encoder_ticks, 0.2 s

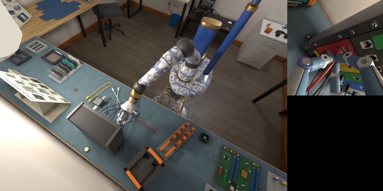R joints 18 39 -14 98 118 28 -66, 702 -248 174, 84 -7 -54, 19 -89 42, 3, tips 0 -10 146, 8 4 143, -8 5 146. Torso joints 515. Base. Camera 905 -47 953, -49 -18 -85, -44 89 7
2247,2491,1885,3160,3389,2372,1298,3,0,-10,146,8,4,143,-8,5,146,515,0,0,2048

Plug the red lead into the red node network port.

2246,2484,1882,3173,3393,2377,1290,2,0,6,137,-6,-4,134,13,-7,132,515,0,0,2048
